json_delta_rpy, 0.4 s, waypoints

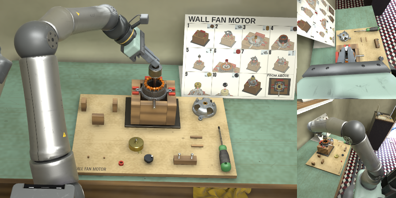R 573 -235 245, 1 -70 -71, -100 -1 -1, 7. Base. Camera -701 -164 1191, 76 -3 -65, -1 -100 4

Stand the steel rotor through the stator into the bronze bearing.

{"arm": {"position": {"x": -0.8, "y": 0.5, "z": -36.6}, "rotation": {"roll": -0.1, "pitch": 0.1, "yaw": 0.0}, "grip": 0.00}, "base": {"forward": 0.0, "left": 0.2, "turn_left": 0.0}}
